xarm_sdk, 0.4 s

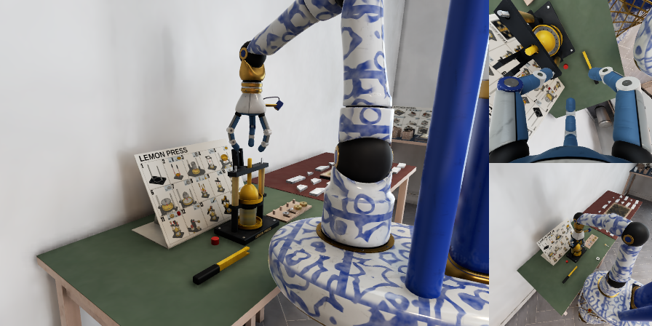R 382 -179 311, 1 1 -100, -27 96 1, 63, tips 0 -40 146, 35 20 146, -34 20 146. Base. Camera 24 691 493, 38 -89 -24, -92 -40 2
arm.set_servo_cartesian([382.0, -178.7, 310.9, 179.6, 0.6, -164.5])
arm.set_gripper_position(378)
arm.move_thumb(0.0, -39.6, 146.4)
arm.move_index(34.7, 20.0, 146.4)
arm.move_middle(-33.9, 19.8, 146.2)
base.move(0.0, 0.0, 0.0)

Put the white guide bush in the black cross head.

arm.set_servo_cartesian([349.3, -196.1, 269.5, 179.6, 0.6, -165.9])
arm.set_gripper_position(307)
arm.move_thumb(0.0, -32.7, 146.4)
arm.move_index(29.0, 17.1, 146.4)
arm.move_middle(-28.3, 17.0, 146.2)
base.move(-0.1, 0.2, 0.0)
